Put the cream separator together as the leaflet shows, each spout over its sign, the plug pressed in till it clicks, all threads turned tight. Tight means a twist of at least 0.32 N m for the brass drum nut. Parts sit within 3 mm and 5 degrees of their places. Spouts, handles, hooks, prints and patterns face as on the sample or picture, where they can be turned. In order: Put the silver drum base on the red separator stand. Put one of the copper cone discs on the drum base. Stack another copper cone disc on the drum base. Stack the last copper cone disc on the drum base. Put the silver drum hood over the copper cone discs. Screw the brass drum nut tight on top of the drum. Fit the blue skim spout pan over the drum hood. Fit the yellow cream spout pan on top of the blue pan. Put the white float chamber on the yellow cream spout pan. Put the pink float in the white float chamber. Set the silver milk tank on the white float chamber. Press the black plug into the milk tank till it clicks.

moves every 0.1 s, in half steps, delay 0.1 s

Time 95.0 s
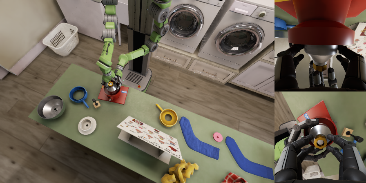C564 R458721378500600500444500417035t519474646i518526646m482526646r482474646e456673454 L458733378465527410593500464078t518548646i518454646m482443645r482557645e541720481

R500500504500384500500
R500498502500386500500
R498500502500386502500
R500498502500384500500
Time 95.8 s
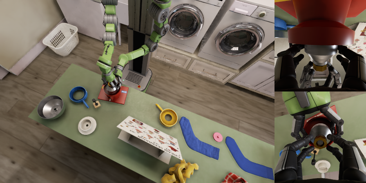C564 R458721378500600500588500452035t519474646i518526646m482526646r482474646e456680453 L458733378465527410593500464078t518548646i518454646m482443645r482557645e541720481

R500500502500384500500
R500500502502384500500
R500498502500386500500
R500498504500386500500
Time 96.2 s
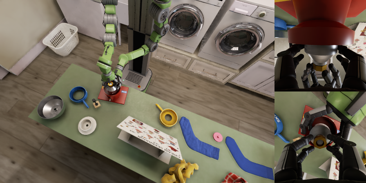C564 R458721378500600500594500533035t519474646i518526646m482526646r482474646e456682452 L458733378465527410593500464078t518548646i518454646m482443645r482557645e541720481

R498498504500386500500
R500498502500386500500e500496498
R500498502500384500500 Le498500500
R500498504500384500500e500496500
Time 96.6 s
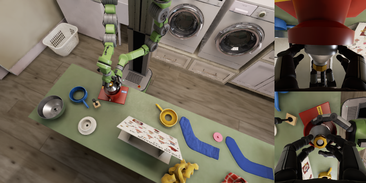C564 R458721378500600500539500592035t519474646i518526646m482526646r482474646e456683451 L458733378465527410593500464078t518548646i518454646m482443645r482557645e541720481

R500500504500384502500 Le498504498
R500496502498394500500e500494502
R500502504500432500500 Le498506498
hold
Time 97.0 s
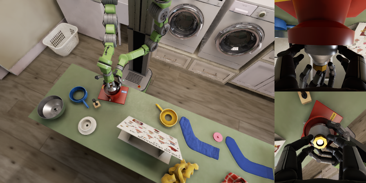C564 R458720378500600500463500593035t519474646i518526646m482526646r482474646e457683451 L458733378465527410593500464078t518548646i518454646m482443645r482557645e541719481

R500504504500496500500
hold
hold
R500498504500494500500t500502500i500498500m500499500r500502500
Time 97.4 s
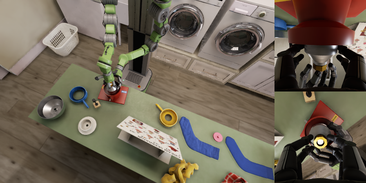C564 R458721378500600500458500591035t519474646i518526646m482526646r482474646e456683451 L458733378465527410593500464078t518548646i518454646m482443645r482557645e541720481

R500498504500488500500t500508500i500492500m500493500r500507500
R500498502500488500500t500511500i500489500m500489500r500511500
R500498502500492500500t500510500i500489500m500489500r500511500
Rt500504500i500495500m500496500r500504500
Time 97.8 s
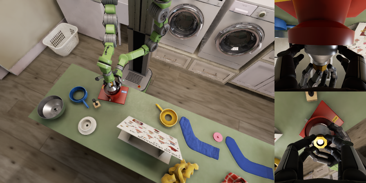C564 R458721378500600500452500588020t519483646i518519647m482519646r482481646e456683451 L458733378465527410593500464078t518548646i518454646m482443645r482557645e541720481

R500500504500508500500t500499500i500501500m500502501
R500500504500548500500t500504498i500494497m500496498r500504498
R500500502500590500500t500508497i500489496m500490496r500509497
R500498502500610500500t500511496i500486495m500485495r500512496
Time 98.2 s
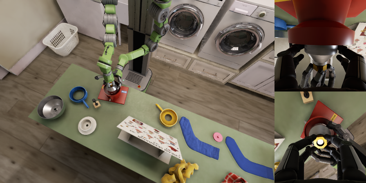C564 R458721378500600500472500596018t519483647i518517646m482517646r482484646e457683451 L458733378465527410593500464078t518548646i518454646m482443645r482557645e541720481

R500498502500614500500m500487496
R500498502500616500500m500488496r500511496
R500498502498616500500m500489496
R500498504498616500500
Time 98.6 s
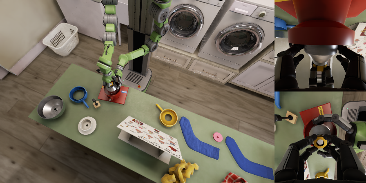C564 R458721378500600500552500585016t519484646i518516646m482515646r482485646e456679452 L458733378465527410593500464078t518548646i518454646m482443645r482557645e541720481

R500498504500616500500
R500498502500616500500
R500498502500614500500
R500498502500614500500
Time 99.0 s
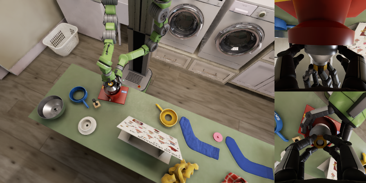C564 R458721378500600500598500518016t519484646i518516646m482515646r482485646e456676453 L458733378465527410593500464078t518548646i518454646m482443645r482557645e541720481

R500498502500614500500
R500498504500614500500e500486502
R500498504500616500500
R500498502500616500500
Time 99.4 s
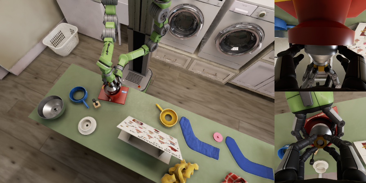C564 R458721378500600500580500439016t519484646i518516646m482515646r482485646e456672454 L458733378465527410593500464078t518548646i518454646m482443645r482557645e541720481

R500498502500614500500
R500498502498614500500e500486502
R500498504500616502500e500496500
R500498504500616500500e500500498
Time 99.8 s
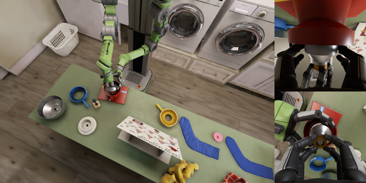C564 R458721378500600500508500400016t519484646i518516646m482515646r482485646e456668455 L458733378465527410593500464078t518548646i518454646m482443645r482557645e541720481

R500498502500616500500e500498498
R500498502500614500500e500500498
R500498502500614502500e500498498
R500498502500616502500e500500498
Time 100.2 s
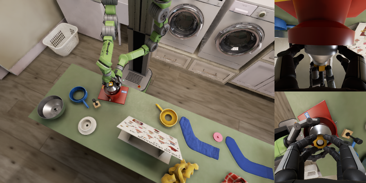C564 R458721378500600501432500427016t519485646i518516646m482515646r482485646e456668455 L458733378465527410593500464078t518548646i518454646m482443645r482557645e541720481

R500498502500616500500e500500498
R500498502500616500500
R500498502500608500500e500492502
R500498504500568502500
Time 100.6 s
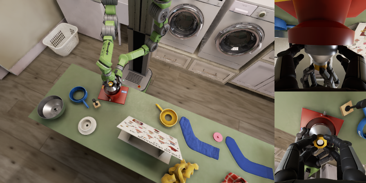C564 R458721378500600501400500502016t519485646i518516646m482515646r482485646e456667455 L458733378465527410593500464078t518548646i518454646m482443645r482557645e541720481

R500498504500526500500
Rt499508497i500490497m500491496r500509496
R500498502t499506498i501492498m501493497r501507497
Rt499505498i500494498m500494498r500506498
R500498502500502500500t500502499i500498499m500498499r500502499
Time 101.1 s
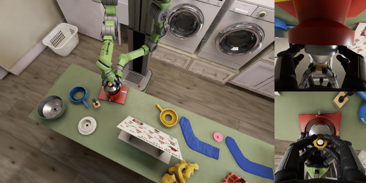C564 R458721378500600501403500522016t519484646i518517646m482516646r482485646e456667455 L458733378465527410593500464078t518548646i518454646m482443645r482557645e541720481

R500498502500506500500t500499500i500500499m500499500r500499500
R500498502500506500500t500499500i500501500m500501500r500499500
R500498504500504500500t500498500i500501500m500501500r500498500
Rt500498500i500502500m500502500r500498500
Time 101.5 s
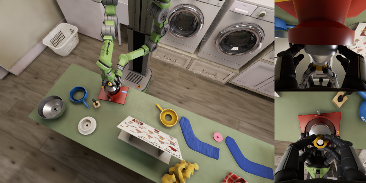C564 R458721378500600501403500526019t519483646i518518646m482518646r482483646e456666455 L458733378465527410593500464078t518548646i518454646m482443645r482557645e541720481

R500500502500498500500t500494500i500506500m500506500r500494500
R500500502500494500500t500492500i500509500m500509500r500491500
R500500502500486500500m500507500r500493500
R500498502500450500500i500503500
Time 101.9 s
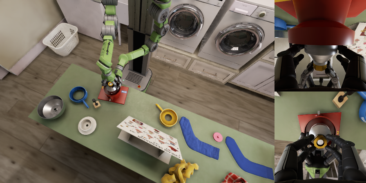C564 R458721378500600501403500523033t519476647i518524646m482524646r482477646e456667455 L458733378465527410593500464078t518548646i518454646m482443645r482557645e541720481

R500498502500410500500m500501500
R500498504500390500500
R500500504500386500500
R500500502500384500500
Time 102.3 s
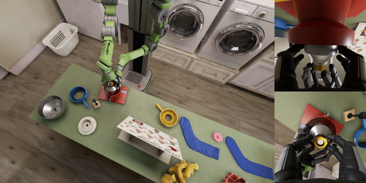C564 R458721378500600500408500460036t519474647i518526646m482526647r482474646e456669454 L458733378465527410593500464078t518548646i518454646m482443645r482557645e541720481

R498500502500384500500
R500498502500386500500
R498498502500386500500
R500500502500384500500
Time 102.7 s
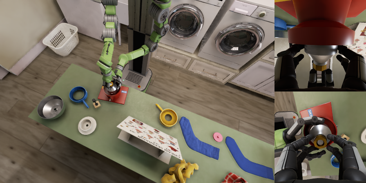C564 R458721378499600500468500405036t519474647i518526646m482526647r482474646e456672454 L458733378465527410593500464078t518548646i518454646m482443645r482557645e541720481

R500500502500384500500
R500498504500386500500
R500498502500386500500
R498500502502386500500
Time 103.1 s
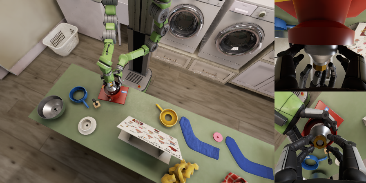C564 R458721378500600500549500413036t519474647i518526646m482526647r482474646e456676454 L458733378465527410593500464078t518548646i518454646m482443645r482557645e541720481

R500498502502384500500
R500498502500384500500
R500500504500386500500
R500498502500386500500
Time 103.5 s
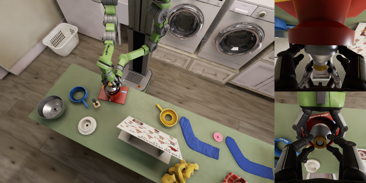C564 R458721378500600500598500478036t519474647i518526646m482526647r482474646e456678453 L458733378465527410593500464078t518548646i518454646m482443645r482557645e541720481

R500498502500386500500
R500498502500384500500
R500500502500384500500
R500498502500386500500
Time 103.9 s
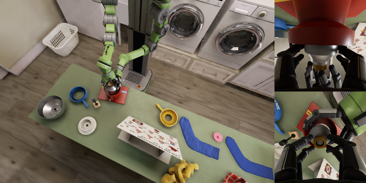C564 R458721378500600500581500558036t519474647i518526646m482526647r482474646e456681452 L458733378465527410593500464078t518548646i518454646m482443645r482557645e541720481

R500498504500386500500
R500498504500386500500
R500498502500384500500
R500498502500384500500
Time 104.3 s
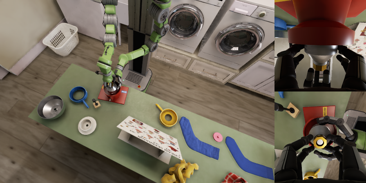C564 R458721378500600500512500599036t519474647i518526646m482526647r482474646e456683451 L458733378465527410593500464078t518548646i518454646m482443645r482557645e541720481

R500500504500392500500
R500498502498432500500
hold
R498500504500496500500
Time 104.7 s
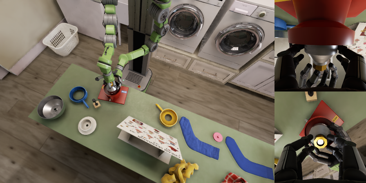C564 R458721378500600500452500588036t519474647i518526646m482526647r482474646e456684451 L458733378465527410593500464078t518548646i518454646m482443645r482557645e541720481

hold
hold
R500498502t499503500i500498500m500497500r500502500
R500498502500502500500t499508500i500492500m500492500r500507500
Rt500512500i500488500m500488500r500511500
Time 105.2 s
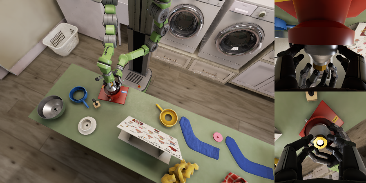C564 R458721378500600500452500587034t519475647i518525646m482525647r482475646e456684451 L458733378465527410593500464078t518548646i518454646m482443645r482557645e541720481

Rt500511500i500488500m500488500r500511500
R500498504500502500500t500503499i500495499m500495499r500504499
R500498504500510500500t500509496i500486494m500485494r500513495
R500500502500544500500t500517491i500476487m500475487r500523488e500488504
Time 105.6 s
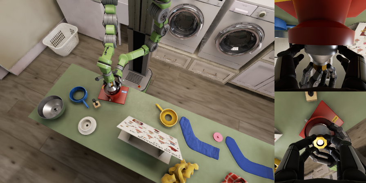C564 R458721378500600500453500588018t518483647i518517647m482517647r482483646e456684451 L458733378465527410593500464078t518548646i518454646m482443645r482557645e541720481

R500498502498582500500t500518492 Le498502500
R500496502498602500500i500478489
R500496504500608500500t499519491i500475488m500475487r500524488
R500496502500610500500t499521490i500472486m500472485r500527486
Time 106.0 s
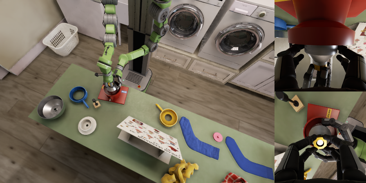C564 R458722378500600500510500600014t519485646i518515645m482515645r482485645e456683452 L458733378465527410593500464078t518548646i518454646m482443645r482557645e541720481

R500496502500610500500t499522489i500471485m500470484r500529485
R500496504500608500500
R500496504498610500500
R500496502498610500500
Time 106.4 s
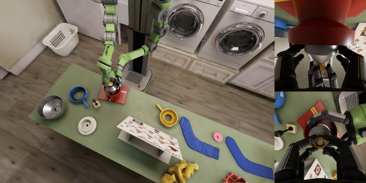C564 R458722378500600500578500563013t519485646i518515645m482514645r482485645e456680453 L458733378465527410593500464078t518548646i518454646m482443645r482557645e541720481

R500496502500608500500
R500496502500608500500
R500496502500610500500
R500496504500610500500
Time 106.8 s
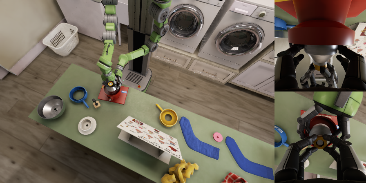C564 R458722378500600500599500488013t519485646i518514645m482514645r482485645e456676453 L458733378465527410593500464078t518548646i518454646m482443645r482557645e541720481

R500496504498610500500
R500496504498608500500
R502496502500604500500
R500496502500586500500
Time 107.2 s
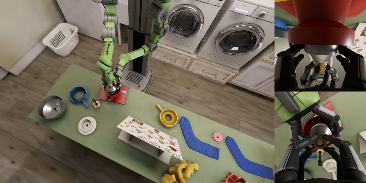C564 R458722378500600500561500421013t519485646i518514645m482514645r482485645e456672455 L458733378465527410593500464078t518548646i518454646m482443645r482557645e541720481

R500496502500566500500
R500496502500554500500t499519490i501475487m501474486r501525487
R500496502500552500500t499515493i501481491m501480491r501519491
R500496504498552500500i501481491m501480491r501519491
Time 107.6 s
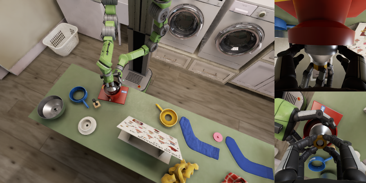C564 R458722378500600500517500401013t519485645i518515645m482514645r482485645e456669455 L458733378465527410593500464078t518548646i518454646m482443645r482557645e541720481

R500496504498550500500i501481491r501519491e500504500
R502496504500550500500i501480491m501479490r501519491e500508496 Le498498498
R502496502500552500500
R500496502500552502500t499517492i501479490m501477489r501521490
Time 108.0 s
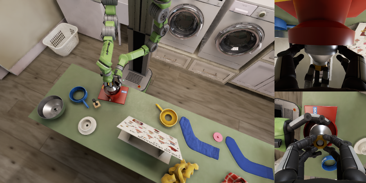C564 R458722378500600500480500402014t519485646i518515645m482515646r482485645e456669455 L458733378465527410593500463078t518549646i518455646m482443645r482557645e541721481

R500496502500552502500t499519491i501476488m501474487r501524488e500496496
R500496502500552500500t499521489i501473486m501471484r501527486
R500496502500552500500t500522489i501471485m501469483r501528485
R500496502500554500500i501471485m501469483r501528485
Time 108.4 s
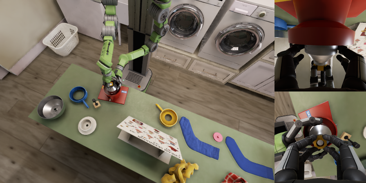C564 R458722378500600500446500416014t518485645i518515645m482515646r482486645e456668455 L458733378464527411593500463078t518549646i518455646m482443645r482557645e541721481

R500496504500552500500i501472485m501469483r501528485
R500496504500540500500
R500498504500498500500 L500498502500500500500
hold
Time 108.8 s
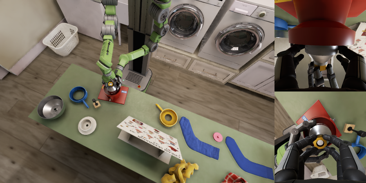C564 R458722378500600500425500434014t519485645i518515645m482515646r482486645e456666455 L458733378463527411592500462078t518549647i518456646m482443645r482557645e542721481

hold
hold
hold
R500498502500514500500
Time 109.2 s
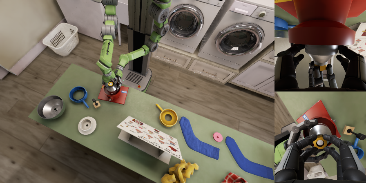C564 R458722378500600500429500429013t519485645i518515645m482515645r482486645e456666455 L458733378463527411592500462078t518549647i518455646m482443645r482557645e542721481

R500498502500526500500
R500498504500532500500
R500498504500530500500
R500498504500522500500
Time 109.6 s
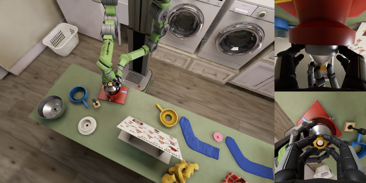C564 R458722378500600500419500441014t519485645i518514645m482515646r482486645e456665455 L458733378462527412592500460078t518550647i518456646m482443645r482557645e542721481

Ri501472485m501469482r501527485
Ri501472485m501469482r501527485
Ri501472485m501469482r501527485
R500498502t499517492i501478490m501476488r501521490 Lt500470496i500541490
Rt500506498i500492497m500491497r500508497 Lt500490500i500515499
Rt500499500i500501500m500501500r500499500 Lt500501500i500500501
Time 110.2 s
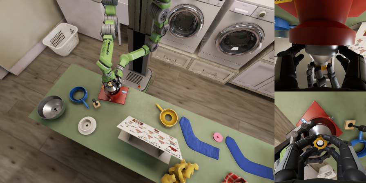C564 R458722378500600500417500444014t519484645i518515645m482516646r482486645e456665456 L458733378461527412592500460078t518550647i518456646m482443645r482557645e542721482

Rt500499500 Lt500501500i500499500m500498500r500502500
Rt500499500i500502500m500501500r500498500 Lt500501500i500499500m500497500r500503500
Rt500498500i500502500m500502500r500498500 Lt500502500i500499500m500496500r500504500
Rt500494500i500506500m500506500r500494500 Lt500505500i500494500m500495500r500505500
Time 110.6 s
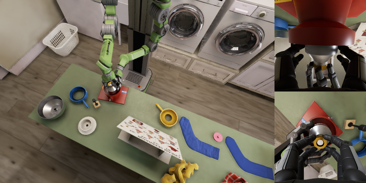C564 R458722378500600500416500446019t519482646i518517645m482518646r482484645e456664455 L458733378463527411592500462084t518553647i518452646m482442645r482559645e542721481

Rt500491500i500509501m500509500r500490501 Lt500510500i500484501m500492501r500508501
Rt500494500i500510501m500507500r500490501 Lt500512500i500480500m500490501r500510501
Ri500505501r500495501 Li500487500m500495501r500505501
Lm500500501r500500501
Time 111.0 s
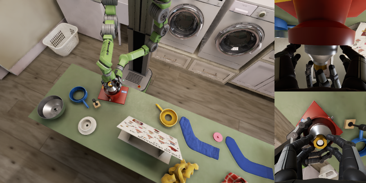C564 R458722378500600500415500447036t519474646i518526646m482526646r482474646e456664455 L458733378464527411593500462112t518564647i518436647m482432646r482569646e542721481

Lm500503501r500496501
hold
hold
R500496504t500500501 L502498506
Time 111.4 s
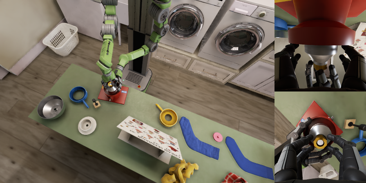C564 R458722378500600500415500447036t519474646i518526647m482526646r482474647e456664455 L458733378464527411593500462117t518566647i518434646m482433647r482567647e542721481

R500482504 L509494524
R500466504 L517490545
R502460502 L526486567
R502466504 L530482579
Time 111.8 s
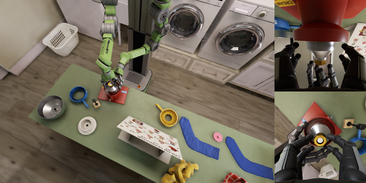C564 R458717378500600500415500447036t519474647i518526647m482526646r482474647e456662456 L460732384464527411593500462117t518566647i518434646m482434647r482566647e545721484

R500478504 L528484567
L519488547
L507494524
hold
